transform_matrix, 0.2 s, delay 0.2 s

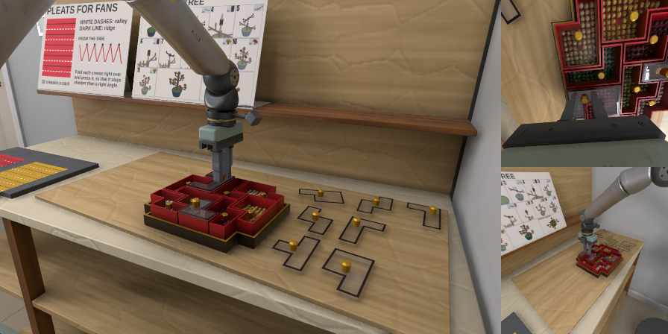R 630 40 72, 0 0 -100, -100 10 0, 24. Base. Camera -2 -312 346, 86 38 -33, 41 -91 1
matrix: -0.096 -0.995 -0.003 0.630 -0.995 0.096 -0.002 0.040 0.002 0.003 -1.000 0.072; gripper: 0.024
base: 0.000 0.000 0.000

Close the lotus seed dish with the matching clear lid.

matrix: -0.096 -0.995 -0.001 0.630 -0.995 0.096 -0.002 0.040 0.002 0.001 -1.000 0.081
